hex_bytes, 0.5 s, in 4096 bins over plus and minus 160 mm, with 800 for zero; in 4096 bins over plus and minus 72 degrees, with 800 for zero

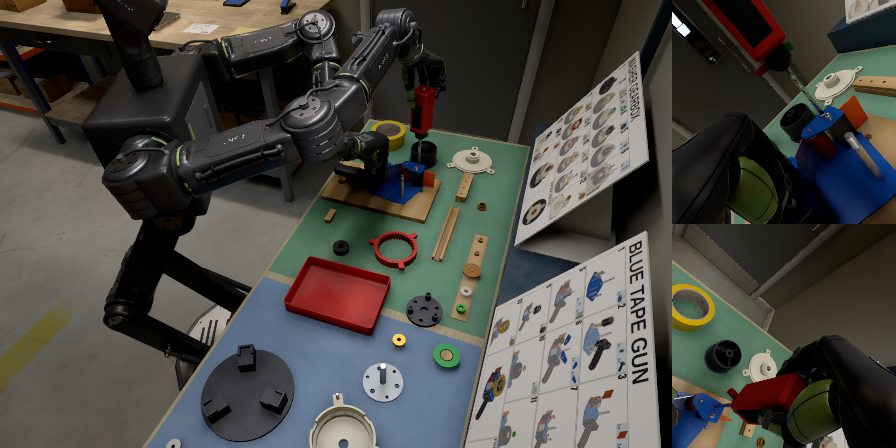R 164 532 946, 15 98 -12, 53 2 85, 35, tips 23 21 124, 21 72 126, 4 70 125, -12 68 121, -27 86 110. L 75 718 942, 25 94 25, -65 35 -67, 0, tips 21 -44 80, 17 -50 125, 6 -43 75, -10 -40 66, -22 -39 60. Base. Camera 799, -5 70 71, 100 7 0

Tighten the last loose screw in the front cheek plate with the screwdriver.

8027E47F87BA7F46B2CBA7BF7F88168057F48028008008008008008008008008007FA8037FB800800800FFF800800800800800800800800800800800800800800800800800800
